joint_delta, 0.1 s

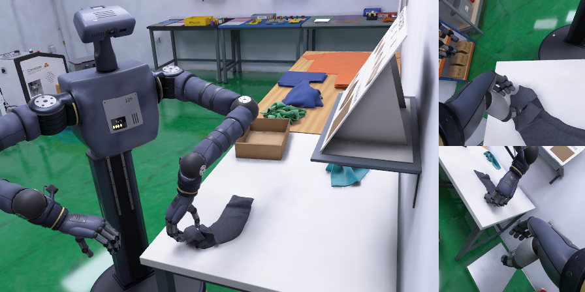R joints 69 80 -86 115 110 -36 -42, 452 -259 907, 9 15 -98, 49 85 17, 52, tips 15 13 125, 21 80 125, 4 80 125, -13 81 122, -27 83 109. L joints 80 18 -96 90 -88 67 139, 466 -2 848, 12 31 -94, 34 88 33, 39, tips 15 -20 124, 21 -74 125, 4 -74 125, -13 -74 122, -27 -76 109. Torso joints 681. Base. Camera 1333 -475 1575, -74 52 -42, 60 79 -8

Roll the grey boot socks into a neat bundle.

R500500500500501500499499t500500500i500500500m500500500r500500500l500500500 L497490489496483497516480t500489498i500505499m500502500r500501500l500500500 B500500500
